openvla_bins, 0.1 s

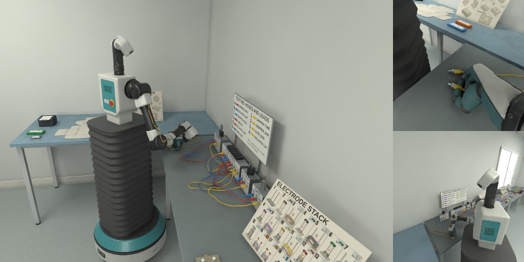R -171 147 1925, -41 90 16, -44 -35 83, 0, tips 19 36 105, 19 55 107, 6 44 65, -10 41 58, -21 40 53. Base. Camera 846, 4 -93 -37

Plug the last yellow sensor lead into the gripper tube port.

128 126 127 128 128 128 0 128 128 128 128 128 128 128 128 128 128 129 127 128 128 128 128 128 128
